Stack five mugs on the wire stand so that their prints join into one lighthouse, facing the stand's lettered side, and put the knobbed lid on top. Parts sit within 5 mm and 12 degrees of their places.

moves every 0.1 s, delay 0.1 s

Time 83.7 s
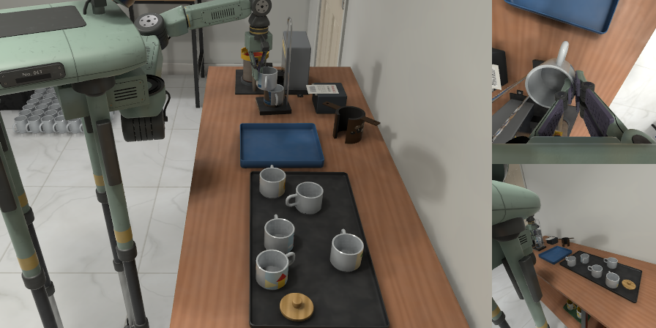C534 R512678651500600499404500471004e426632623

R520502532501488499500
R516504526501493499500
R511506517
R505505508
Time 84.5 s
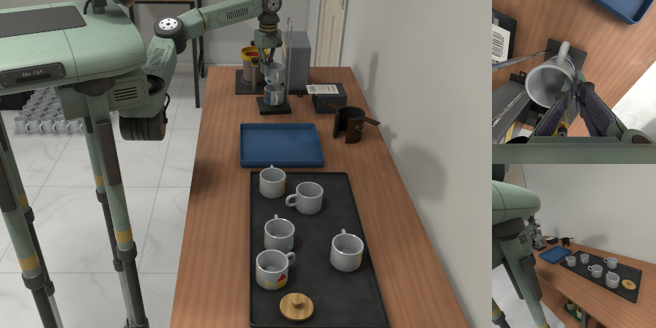C534 R520680664500600500410500457004e441635623

R500506501
R500511501
R500514501
R500513500
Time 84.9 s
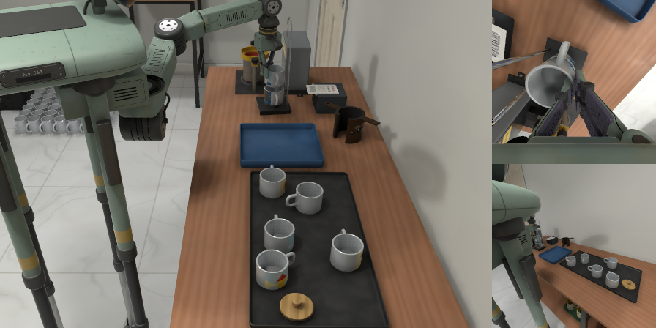C534 R520684664500600500410500457004e440636624

R500510500
R500507500
R500505500
R500503500
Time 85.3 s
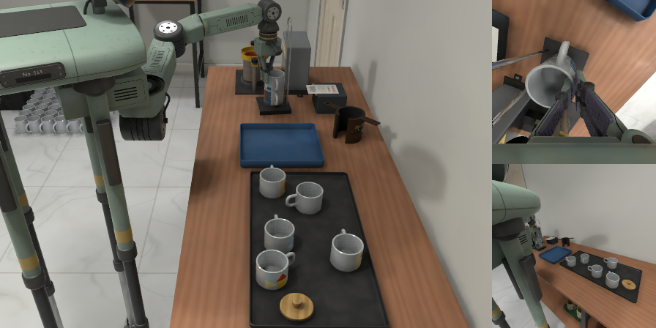C534 R520688664500600500410500457004e440638624

R500502500
hold
hold
hold
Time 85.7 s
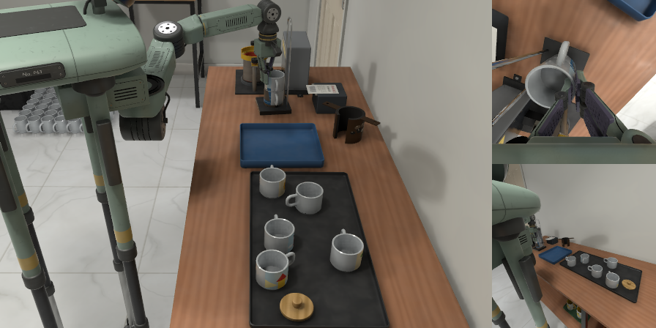C534 R520689664500600500410500457004e439639625

R500500500500500500524
hold
hold
hold
hold
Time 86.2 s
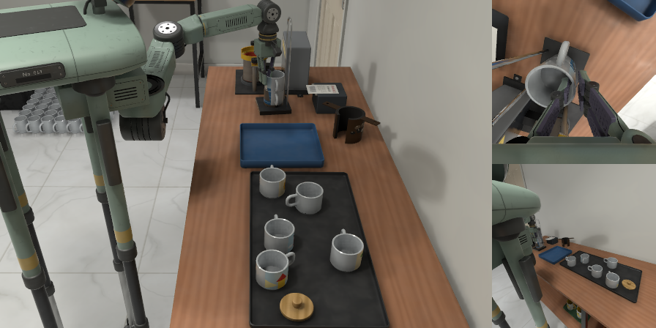C534 R520689664500600500410500457023e439639625

hold
R500497500
R500491500
R500483500
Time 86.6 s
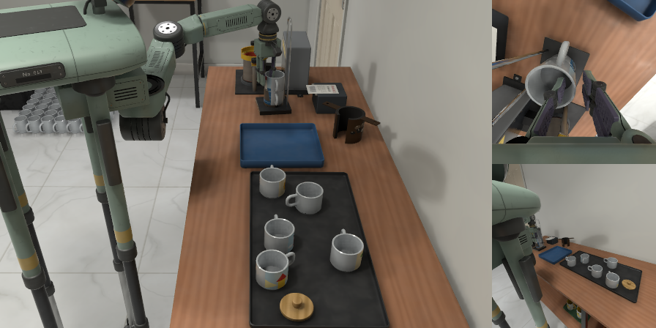C534 R520688664500600500410500457030e439638625

R500477500
R498475492500501500500
R494475477500503500500
R490481462500507501500
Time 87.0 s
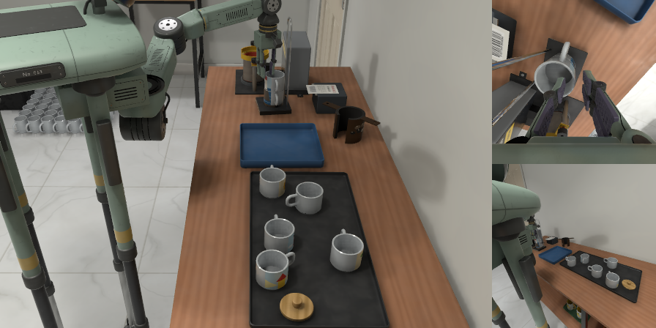C534 R520680663500600500410500457030e440634623

R488489452500513500500
R491498448499517500500
R494501446499519500500e481494497
R499503444499519501500
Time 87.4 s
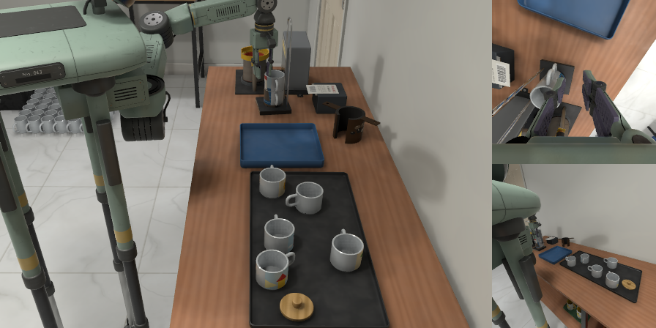C534 R515675642500600500403501476030e427629622

R503504444499519501500
R507505444499519500500
R510505445499519500500
R512505446499519500500
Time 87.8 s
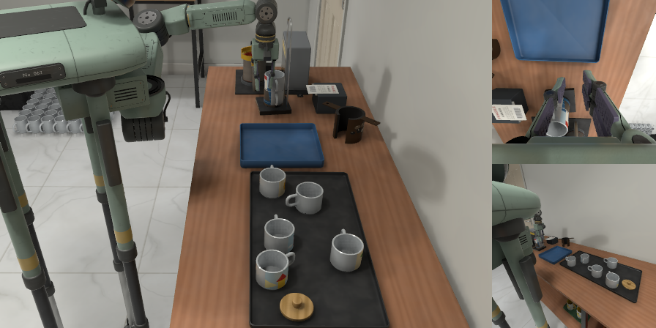C534 R517676619500600501400500503030e428629621

R513506447499519500500
R513506446499519500500
R513506445499519500500
R513505447499519500500e528498497
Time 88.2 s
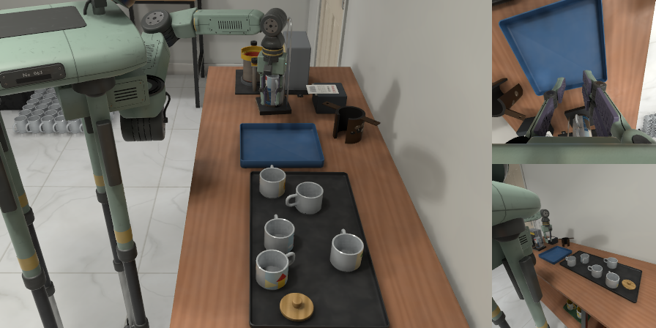C534 R521678599500600501404500527030e434629621

R514505447499519500500
R513505448500518500500
R514506446500519500500
R513506447499519500500
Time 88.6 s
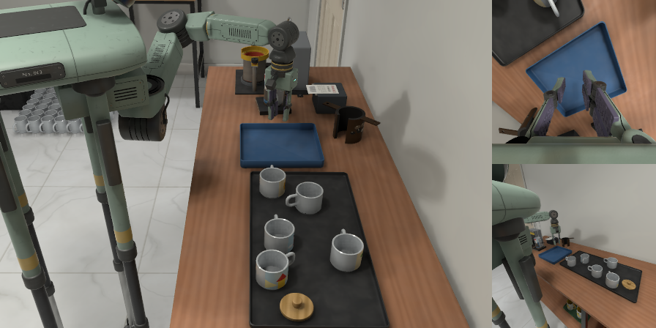C534 R527681574500600501416500555030e452628618

R513506446499519500500
R513506448500518500500e545514488
R513506448500518500500e548517485
R513507448499518500500e544510480
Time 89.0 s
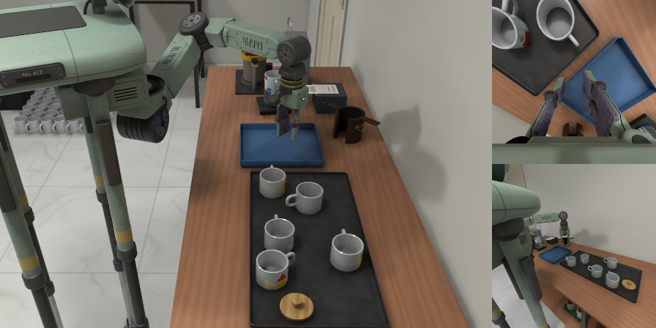C534 R532683554500600501432499573030e466630614

R513509448499519500500
R512512450499517500500
R512515455500514499500
R509517466500510499500
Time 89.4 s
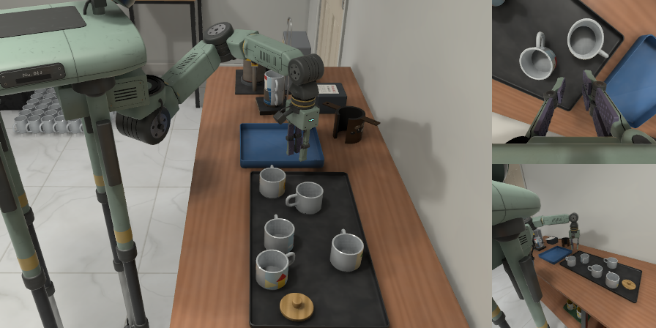C534 R537687532499600500453499588030e484634605

R505517479
R502514491499502500500
R501507497
hold
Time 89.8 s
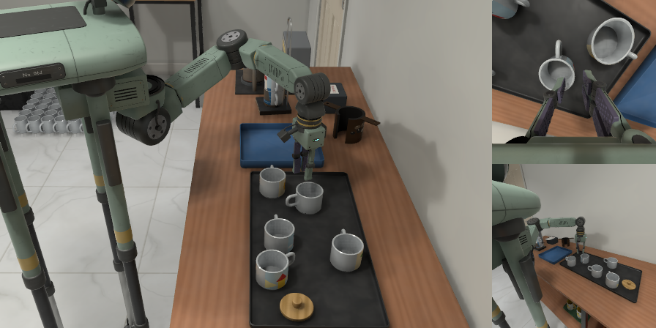C534 R540694522499600500462500593030e492637598

hold
hold
R500509500
R500517500
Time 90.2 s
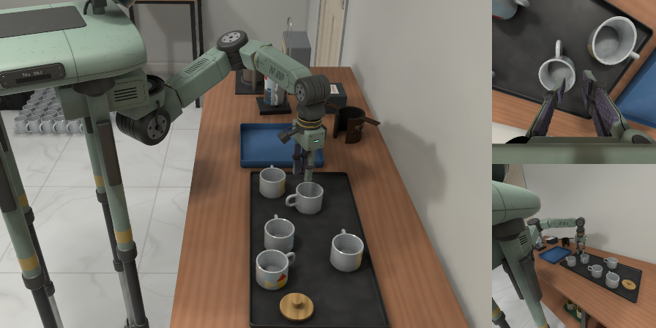C534 R540694522500600500462500593030e492637598

R500525500
R500525500500500500486
R500520500
R500513500
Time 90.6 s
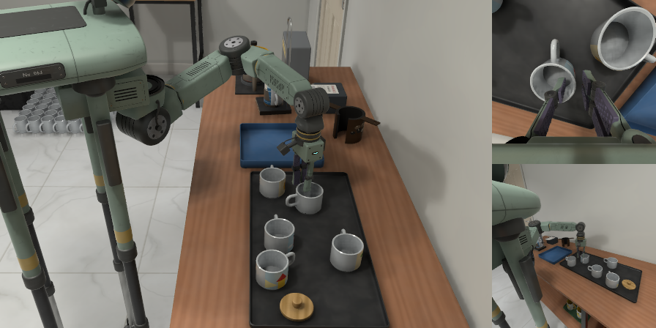C534 R540704522499600500462500593025e493641599

R500506500
hold
hold
R500500500500500500484
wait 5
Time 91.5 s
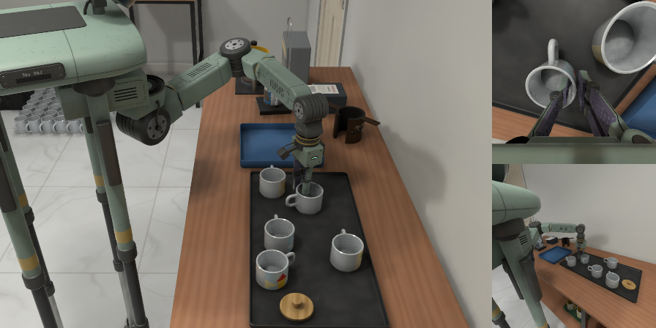C534 R540706522500600500463500593016e494643599

hold
hold
hold
hold
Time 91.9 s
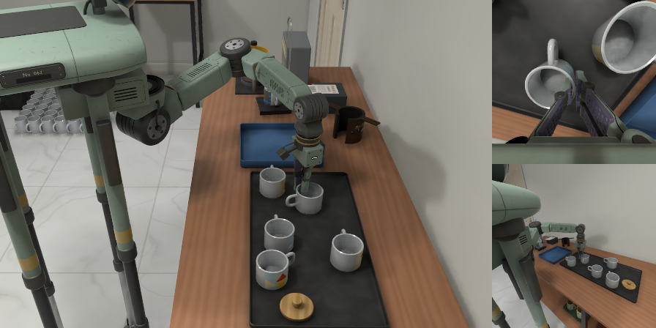C534 R540706522500600500462500593004e494643599

hold
hold
R500489500
R500478500
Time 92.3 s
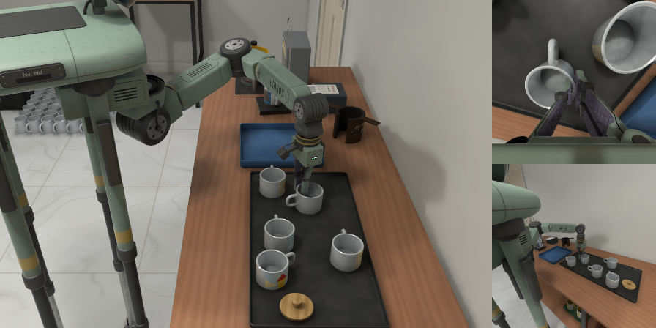C534 R540705522499600500462500593004e493642599

R500464500
R499457502500499499500
R497452511500496499500
R493454522500493500500
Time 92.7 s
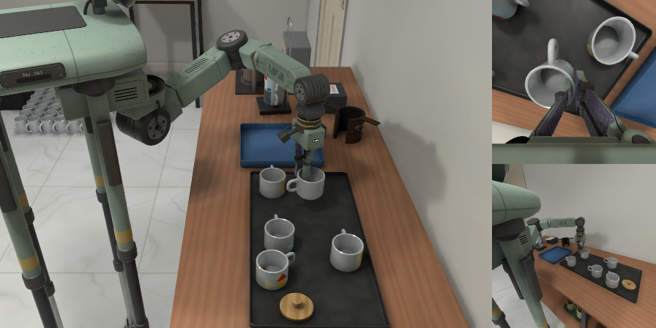C534 R540689524500600500460500592004e490634599

R489462535500490500500
R485473546500487500500
R483483553500484501500
R483489554500484501500
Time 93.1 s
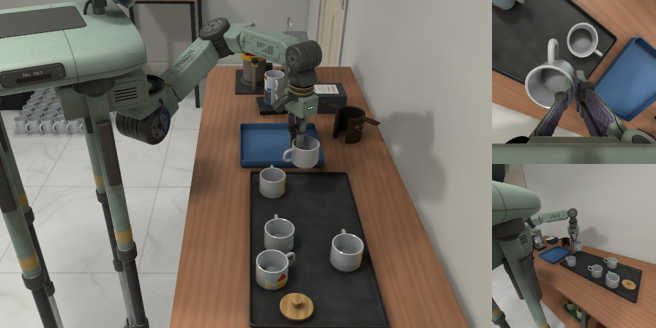C534 R535677539501600500447500585004e480630606

R484493554500485500500
R484494554500485500500
R483494555500484501500
R483493555500484501500e456500514
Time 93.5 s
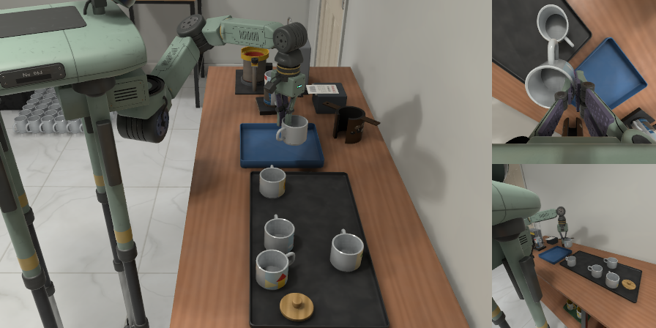C534 R528674562500600500429500571004e462631616

R484494554500484500500
R484494555501484500500
R485494554501485500500
R485493556500484500500
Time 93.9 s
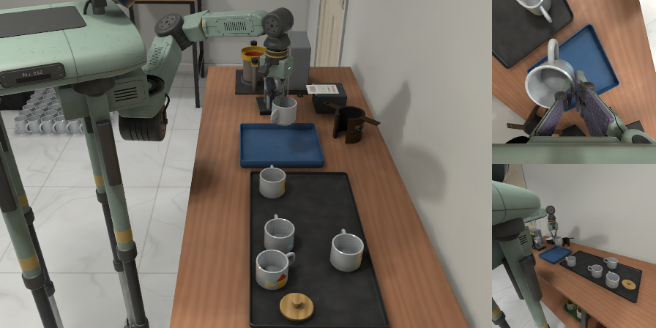C534 R520671587500600500413500550004e440632622

R484493555500484500500
R484493555500484500500
R485494554501484500500
R486494555501484500500
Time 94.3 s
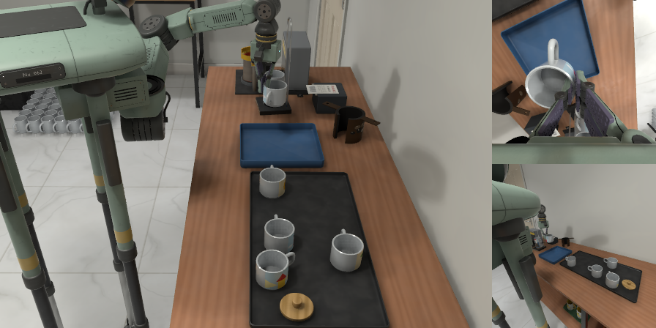C534 R514668611500600499404500528004e428634623

R487494555501484500500e485496498
R489493557500484500500
R493494556501484500500
R499495555501484500500
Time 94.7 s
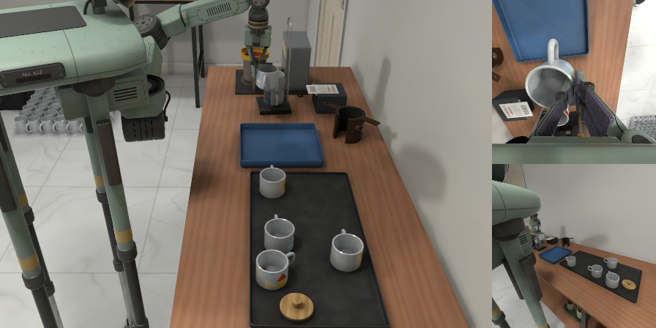C534 R509666632500600499400500508004e424633623

R507496556501484500500
R514497553501485499500
R520499549501489499500
R523501542502493500500
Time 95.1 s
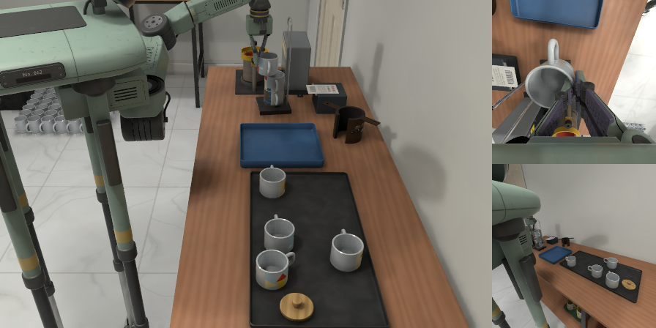C534 R512665655500600499401500486004e431633623

R519503529502497500500
R513505518
R507503508
R504501502
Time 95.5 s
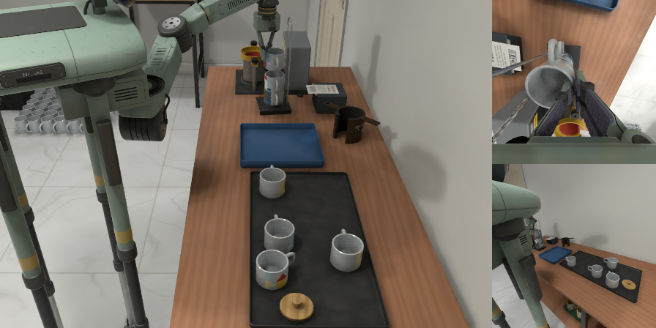C534 R519667666499600500402499481004e446633622

hold
hold
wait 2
R500505500499500499500
R500511500499500498500
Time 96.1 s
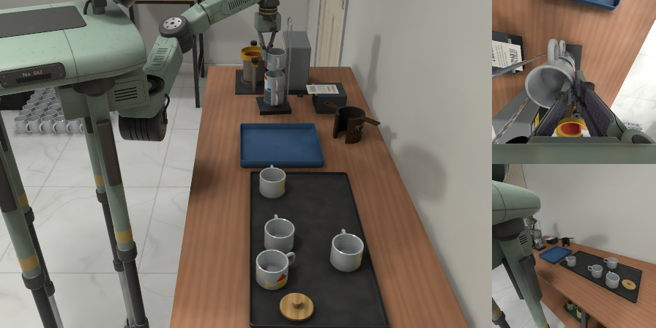C534 R519667666500600500402500482004e446633622

R500514500
R500513500
R500510500
R500508500
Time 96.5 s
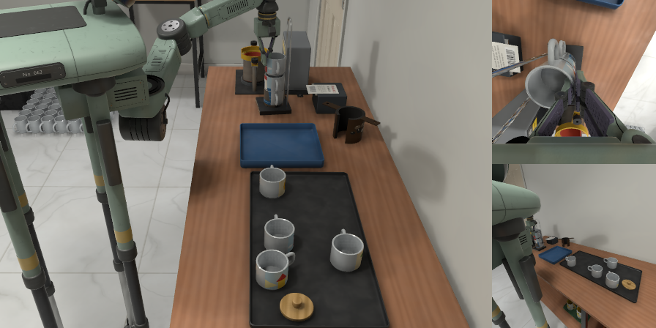C534 R519673666501600499402501482004e443637623

R500506500
R500504500
hold
hold
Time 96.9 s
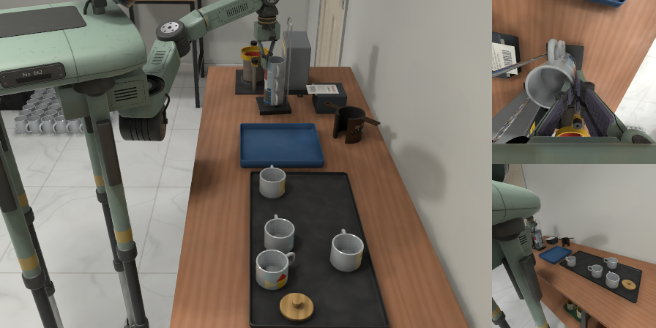C534 R519675666501600499402501482004e443638624

R499501500500500500524
hold
hold
hold
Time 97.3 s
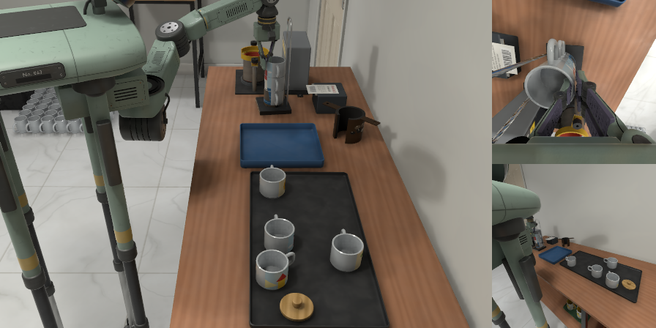C534 R519675666501600500402501482014e442638624

hold
hold
R500496500
R500490500
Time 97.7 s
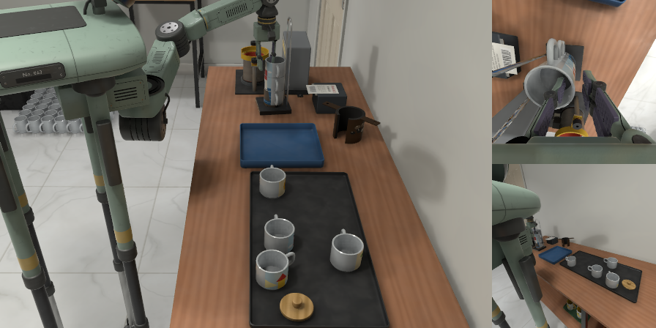C534 R519675666501600499402501482030e442638624

R500483500
R500477500
R498474491500500501500
R495473475
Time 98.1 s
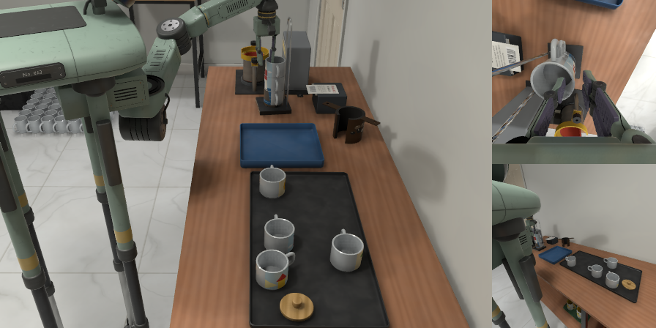C534 R519669666501600499402501481030e444635623

R491480460
R488490450
R488498444500500501500
R492502442
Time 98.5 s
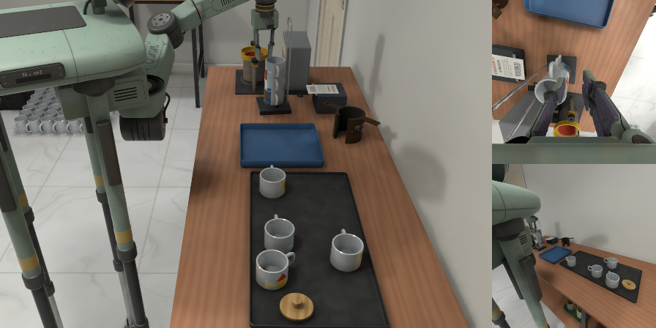C534 R516661652501600500402501482030e436630622

R496505440
R499507441
R501508442
R504508442499501500500
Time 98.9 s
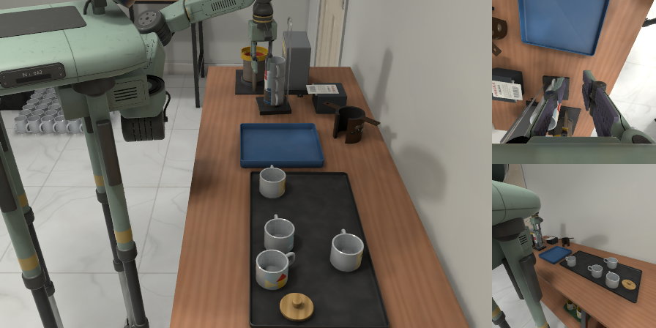C534 R513662627500600501402500482030e428629622

R505509442
R506510441e509493497
R506510441e513491496
R507509443e517491496
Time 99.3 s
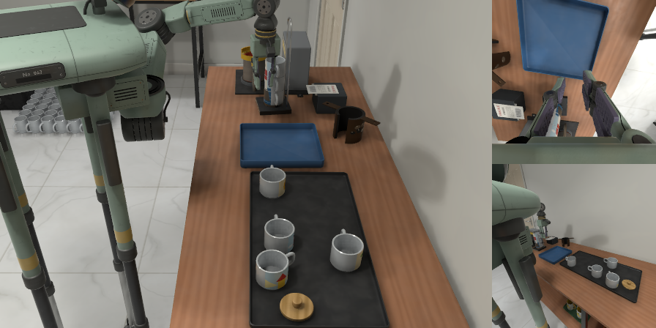C534 R515666603500600501402500482030e430627621

R507509442e522495497
R507510441e531505500
R506510441e534506499
R506510442e535501495
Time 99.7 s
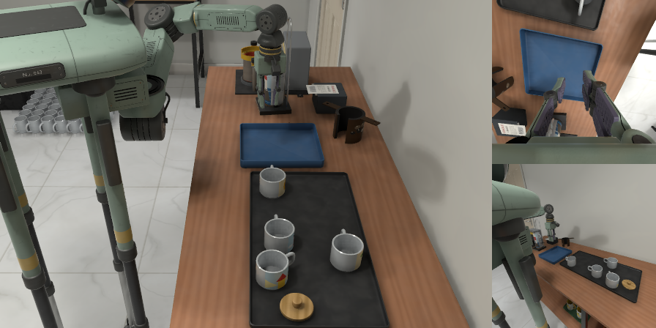C534 R518670576500600501402500482030e443625619

R506509441e542506494
R506509443e544505491
R507510443499501499500e547506487
R506509443e548506483
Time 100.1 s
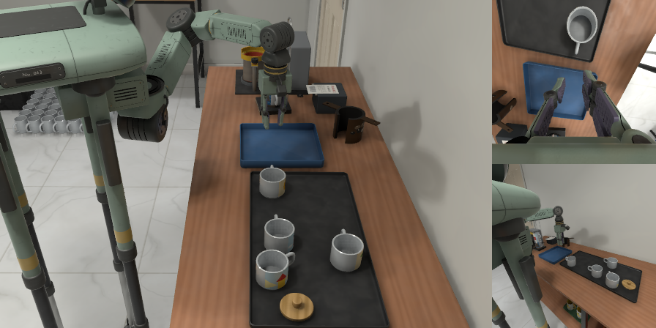C534 R520674551499600501402500482030e461626615

R506509441e548502477
R506509443e548503473
R506509443e550508469
R507509443e545504466
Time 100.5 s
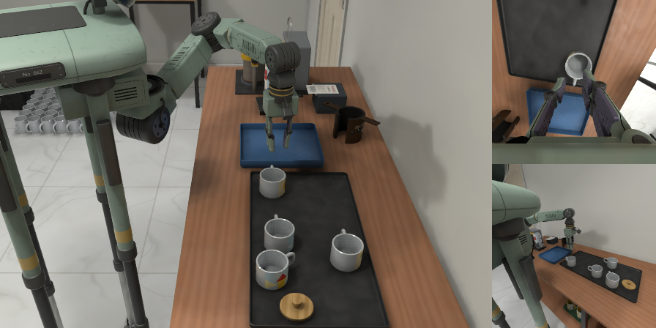C534 R523678527500600501401500483030e482628603

R507510443e544506462
R506509442e545512458
R506511443499501500500
R506513443
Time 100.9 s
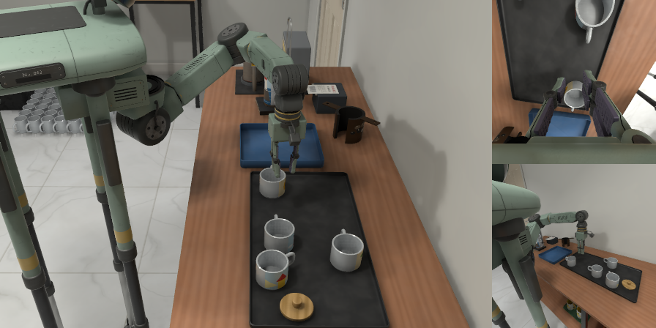C534 R525681506500600501401500483030e496630591

R506515445
R506518450
R505520461
R503520477
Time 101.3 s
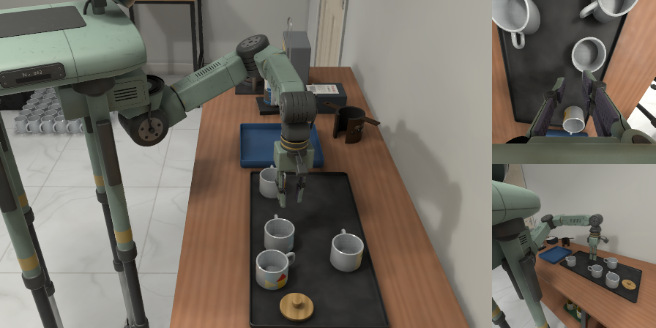C534 R527689481499600500401499484030e510632567

R502515489
R501508497
hold
hold
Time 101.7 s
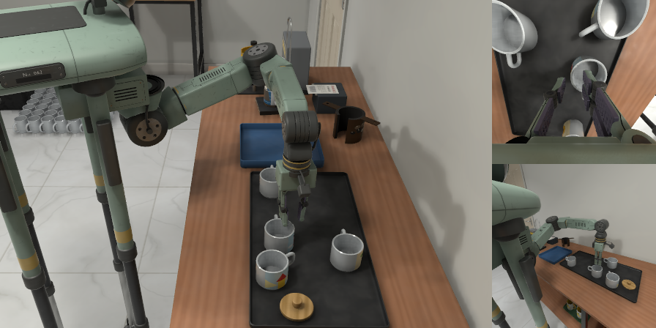C534 R528694476500600500401500484030e511634565

hold
R501508500
R501517500
R500524500
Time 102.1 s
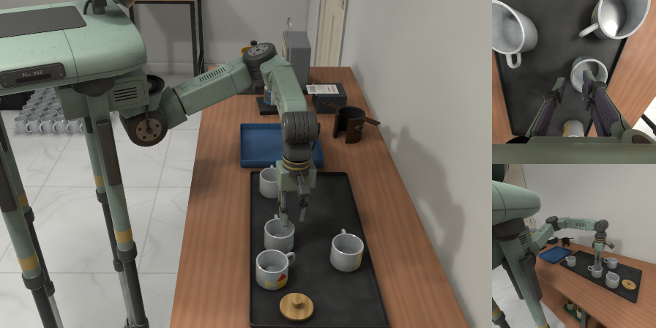C534 R528696476500600500401500484030e512636565

R500526500500500500492
R500520500
R500513500
hold
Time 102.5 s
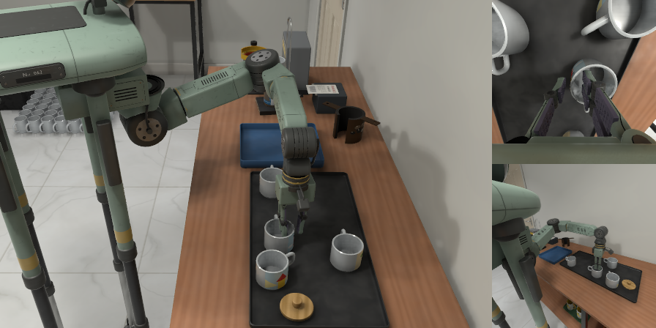C534 R528705476500600500401500484026e513639565

R500502500
hold
R500500500500500500478
hold
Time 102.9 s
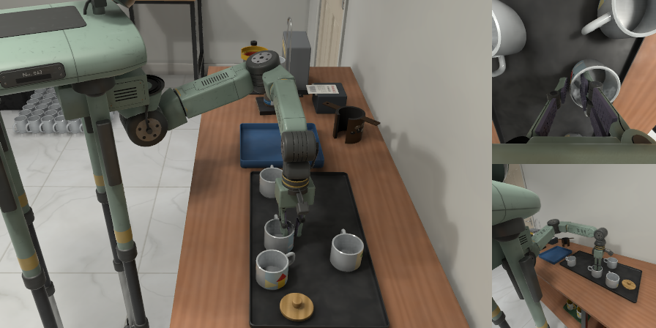C534 R528707476500600500401500484022e513640565

hold
hold
hold
hold
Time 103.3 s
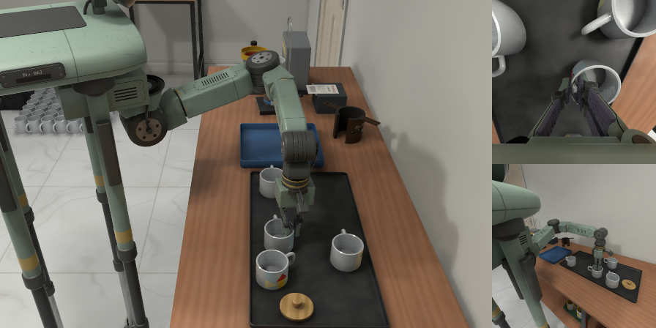C534 R528707476500600500401500484011e513640565

hold
hold
R500489500
R500477500
R500465500
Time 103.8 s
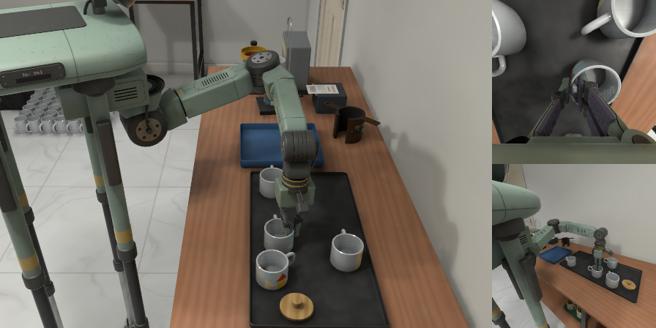C534 R528705476500600500401500484011e513639565

R500457502500499500500
R499453512500496500500
R498455523500491500500
R497464533500486500500e486493526
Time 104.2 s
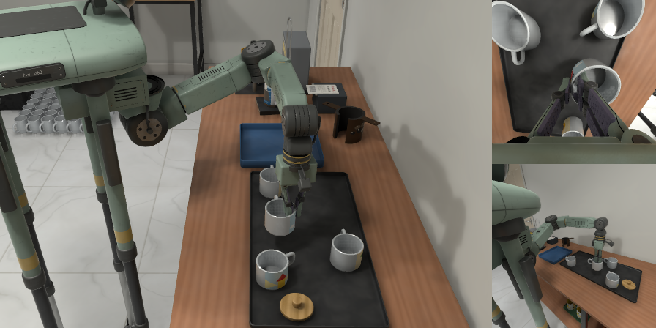C534 R528686479500600499402500480011e508629569

R497474539501482501500e487504532
R497483543501480501500e483504535
R497487545501480501500
R496490544500480500500
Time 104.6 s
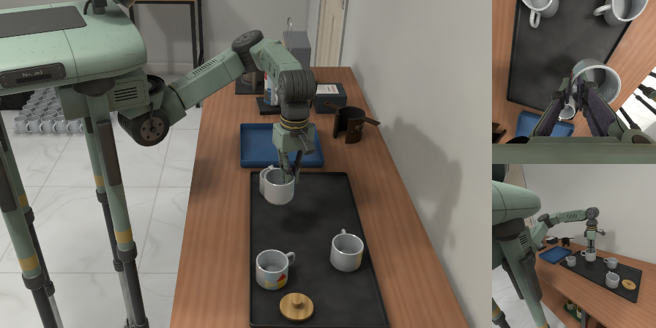C534 R526676496500600500411500455011e500629584

R495492543500480500500
R495494543500480501500
R495494543501481501500
R495493544501481501500
